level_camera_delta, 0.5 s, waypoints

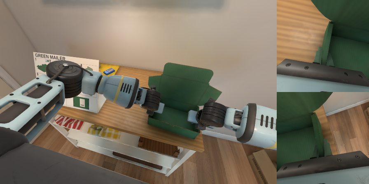R 299 512 300, 16 91 39, 94 -2 -35, 9. L 84 510 382, 15 88 45, 93 2 -36, 9. Base. Head 15 44. Camera 532, 0 70 72, 100 0 0

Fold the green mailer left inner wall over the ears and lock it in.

R501501491499510498517 L502503511503510502517
